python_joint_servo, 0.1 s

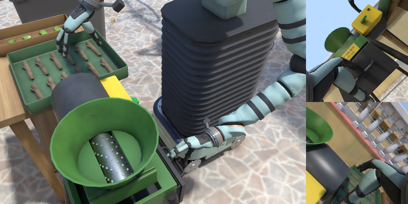R joints 115 24 -94 88 -140 85 -108, 555 80 878, 0 0 -100, 100 0 0, 81, tips 13 -10 103, 18 89 104, 3 90 105. L joints -12 29 -13 87 33 31 -21, 396 350 574, 71 0 -70, -70 0 -71, 81, tips 13 10 103, 18 -89 104, 4 -88 106. Torso joints 157. Camera 660 677 1271, -33 -60 -73, -88 48 -1
right.servo_j([2.014, 0.428, -1.637, 1.543, -2.444, 1.491, -1.882])
right.gripper.move(0.081)
right.move_thumb(0.013, -0.010, 0.103)
right.move_index(0.018, 0.089, 0.104)
right.move_middle(0.003, 0.090, 0.105)
left.servo_j([-0.214, 0.498, -0.219, 1.518, 0.568, 0.549, -0.371])
left.gripper.move(0.081)
left.move_thumb(0.013, 0.010, 0.103)
left.move_index(0.018, -0.089, 0.104)
left.move_middle(0.004, -0.088, 0.106)
torso.move(0.157)

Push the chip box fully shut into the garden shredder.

left.servo_j([-0.168, 0.489, -0.208, 1.496, 0.585, 0.509, -0.368])
left.move_middle(0.004, -0.091, 0.105)
